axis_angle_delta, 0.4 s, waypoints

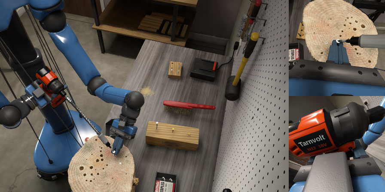R 375 148 425, -42 91 0, 76 35 -55, 65. L 683 263 251, 47 -61 -64, -80 -60 0, 4. Base. Camera 1134 203 1214, -55 24 -80, 42 91 -2

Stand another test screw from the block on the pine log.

right position: -0.6 -0.3 -0.7; rotation: -0.56 -0.83 -0.03 0.5; gripper: 6.4
left position: -0.1 0.0 0.0; rotation: 0.37 0.91 0.21 0.1; gripper: 0.0
base: 0.0 0.0 0.0
